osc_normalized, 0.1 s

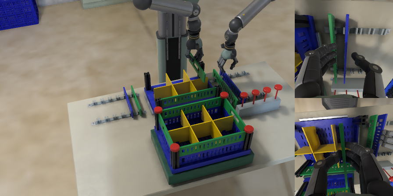R 420 45 244, -2 5 -100, -15 99 5, 2, tips 0 -11 144, 23 9 146, 0 9 146, -23 9 146. L 388 267 126, 0 0 -100, -10 100 0, 39, tips 0 29 145, 23 -27 147, 0 -28 147, -23 -28 146. Base. Camera 1978 -348 1314, -76 5 -65, 11 99 -6

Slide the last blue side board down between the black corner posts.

[-0.008, 0.142, -0.019, 0.009, -0.003, -0.001, 1.00, 0.000, 0.000, 0.000, 0.000, 0.000, 0.000, 0.000, 0.000, 0.000, 0.000, 0.000, 0.000, -0.008, 0.011, -0.067, 0.001, -0.001, 0.016, 0.38, 0.000, 0.000, 0.000, 0.000, 0.000, 0.000, 0.000, 0.000, 0.000, 0.000, 0.000, 0.000, 0.000, 0.000, 0.000]
